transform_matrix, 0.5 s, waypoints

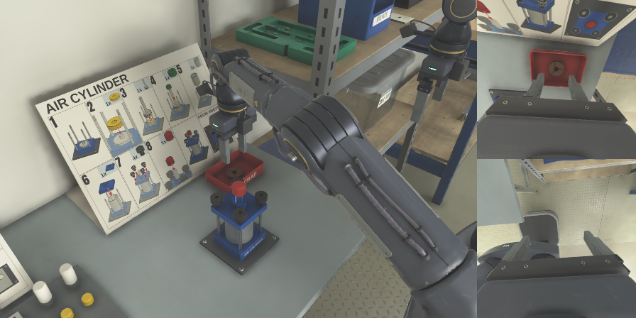R 329 -236 206, 0 0 -100, 0 -100 0, 110. L 650 45 77, 0 0 -100, -1 -100 0, 49. Base. Camera 141 588 650, 53 -58 -62, -74 -67 -1
right matrix: 1.000 0.000 -0.002 0.329 0.000 -1.000 0.000 -0.236 -0.002 0.000 -1.000 0.206; gripper: 0.110
left matrix: 1.000 -0.007 0.000 0.650 -0.007 -1.000 -0.001 0.045 0.000 0.001 -1.000 0.077; gripper: 0.049
base: 0.000 0.000 0.000

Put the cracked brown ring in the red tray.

right matrix: 1.000 0.000 -0.002 0.329 0.000 -1.000 -0.001 -0.235 -0.002 0.001 -1.000 0.206
left matrix: 1.000 -0.003 -0.001 0.592 -0.003 -1.000 0.000 0.061 -0.001 0.000 -1.000 0.147
